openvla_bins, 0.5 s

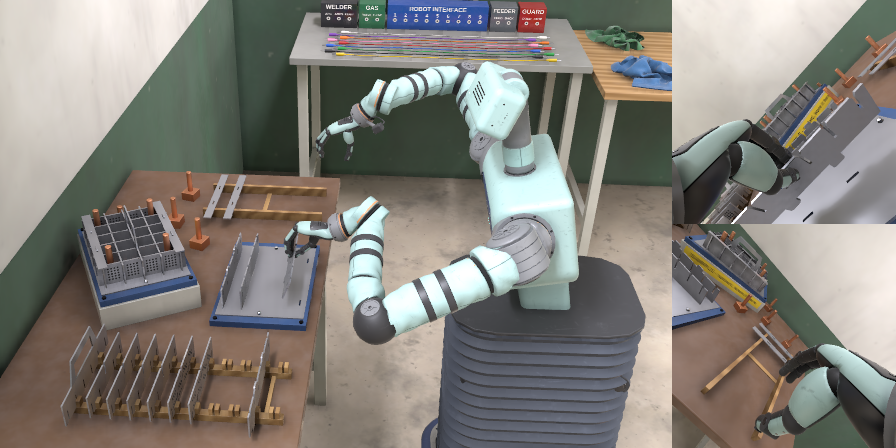R -4 -180 2092, -14 84 52, -99 -16 -1, 52, tips 13 7 105, 18 72 105, 3 72 105. L -96 64 1829, -48 73 48, 87 44 22, 0, tips 13 -33 104, 17 -44 105, 4 -44 105. Base. Camera 1105, 0 -85 -52

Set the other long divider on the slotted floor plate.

128 128 128 128 128 128 165 128 128 128 128 128 128 128 128 128 128 138 134 128 128 128 0 128 128 128 128 128 128 128 128 128 128 128 128
